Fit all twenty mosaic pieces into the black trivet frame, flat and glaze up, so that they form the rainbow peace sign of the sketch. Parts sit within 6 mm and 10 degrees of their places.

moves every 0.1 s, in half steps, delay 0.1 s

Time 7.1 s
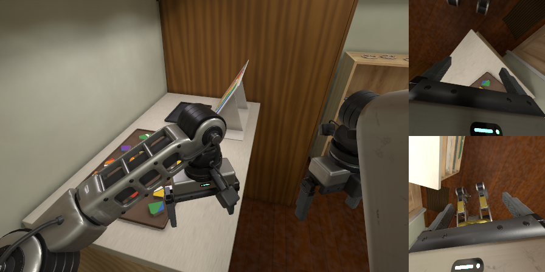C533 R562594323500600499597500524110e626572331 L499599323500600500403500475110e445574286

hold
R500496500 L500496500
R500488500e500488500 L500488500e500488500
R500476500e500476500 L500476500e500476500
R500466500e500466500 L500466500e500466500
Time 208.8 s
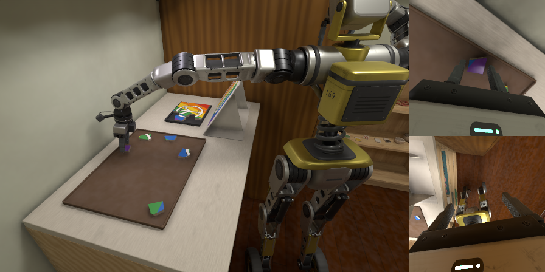C533 R640549504500600499600500506110e704527501 L415641443485599500498500600050e485553428

hold
hold
L500500502500500500479
hold
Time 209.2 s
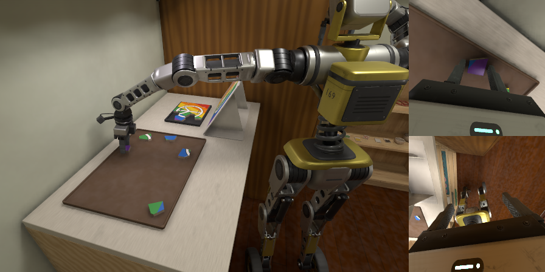C533 R640549504500600499600500506110e704527501 L415641443485599500498500600050e485553428

hold
hold
L500498500
L500490500
L500480500500500500490
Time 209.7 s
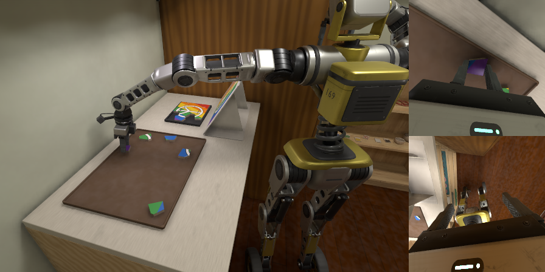C533 R640549504500600499600500506110e704527501 L414641443485599500498500600037e485552427

L500474500
L500472500
L500482500
L500494500
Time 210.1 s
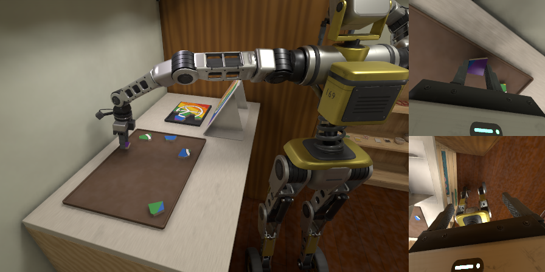C533 R640549504500600499600500506110e704527501 L414635443485599500498500600037e485549425

hold
hold
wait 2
L502500502500502500500
L503498505500506500500
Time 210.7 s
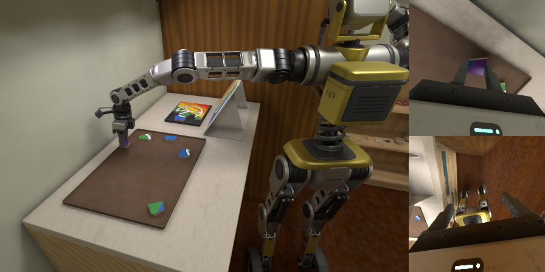C533 R640549504500600499600500506110e704527501 L415635443485599500499500600037e485549425

L508498513500520500500
L512498524500534498500
L521498538500552498500
L529498549500570500500
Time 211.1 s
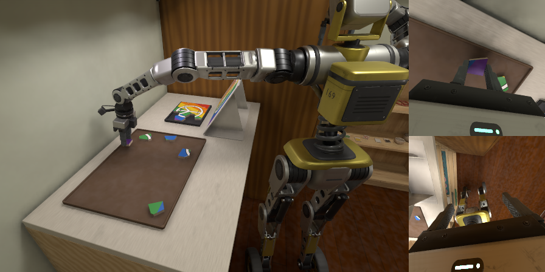C533 R640549504500600499600500506110e704527501 L417635448486599504524500597037e485548423

L536496558500582500500
L539496565502588500500
L540498567502592500500
L538498567500594500500
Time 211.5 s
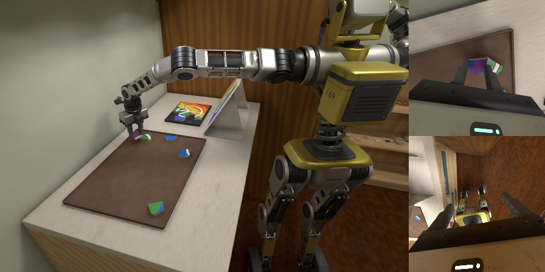C533 R640549504500600499600500506110e704527501 L426634462491599512579500561037e485546422

L540498567500594498500
L540498567500594498500
L539498565500594500500
L539498565500594500500
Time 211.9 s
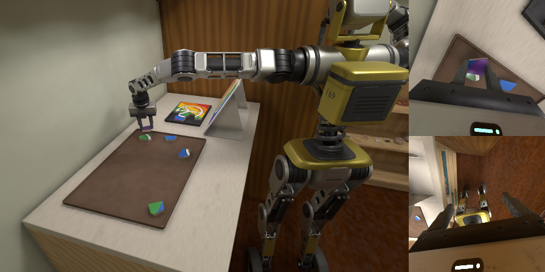C533 R640549504500600499600500506110e704527501 L435634477501599515600500493037e485550427

L541498565500594500500
L541500565500594500500
L539500563500594500500
L539500563500594498500e506522556
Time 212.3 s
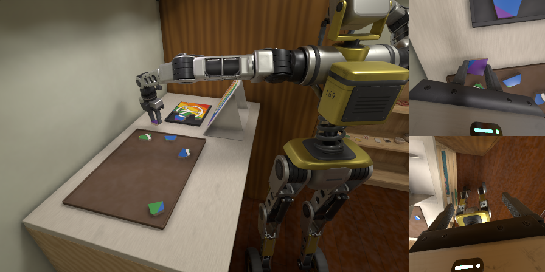C533 R640549504500600499600500506110e704527501 L444634491511599510569500428037e485556436

L539500563500594498500e508520564
L537498562500592500500e513516563
L536502558500586500500
L531502551502576500500
